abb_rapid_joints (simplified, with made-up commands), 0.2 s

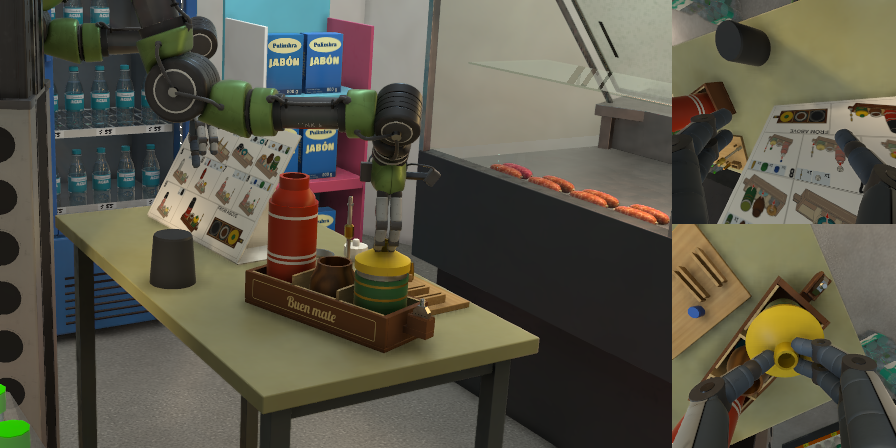R joints 16 13 80 38 -101 82, 529 -281 167, -1 -2 -100, -5 -100 2, 15, tips 0 -16 144, 12 16 145, -12 16 145. L joints 1 -38 132 -15 -96 -80, 230 192 205, 9 -41 -91, -19 88 -42, 104, tips 0 61 145, 12 -60 147, -12 -60 147. Torso joints 827. Base. Camera 212 -1893 666, 14 95 -28, 99 -13 5
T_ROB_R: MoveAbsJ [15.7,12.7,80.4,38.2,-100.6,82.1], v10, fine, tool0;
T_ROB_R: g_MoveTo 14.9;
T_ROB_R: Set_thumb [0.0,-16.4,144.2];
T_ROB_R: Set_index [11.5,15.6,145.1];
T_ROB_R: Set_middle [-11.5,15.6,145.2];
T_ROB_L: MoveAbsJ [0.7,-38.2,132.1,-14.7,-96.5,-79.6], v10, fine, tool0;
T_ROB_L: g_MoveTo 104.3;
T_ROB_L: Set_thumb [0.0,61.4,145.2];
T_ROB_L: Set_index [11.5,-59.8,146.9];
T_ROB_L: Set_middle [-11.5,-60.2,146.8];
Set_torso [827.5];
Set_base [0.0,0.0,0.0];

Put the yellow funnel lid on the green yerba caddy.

T_ROB_R: MoveAbsJ [15.6,12.7,79.2,38.0,-99.7,81.5], v30, fine, tool0;
T_ROB_R: g_MoveTo 0.0;
T_ROB_R: Set_thumb [0.0,-2.7,138.4];
T_ROB_R: Set_index [11.5,4.5,141.0];
T_ROB_R: Set_middle [-11.5,6.7,142.1];
T_ROB_L: g_MoveTo 104.6;
T_ROB_L: Set_thumb [0.0,61.6,145.2];
T_ROB_L: Set_index [11.5,-60.1,146.9];
T_ROB_L: Set_middle [-11.5,-61.0,146.6];
Set_base [-0.1,0.0,0.0];
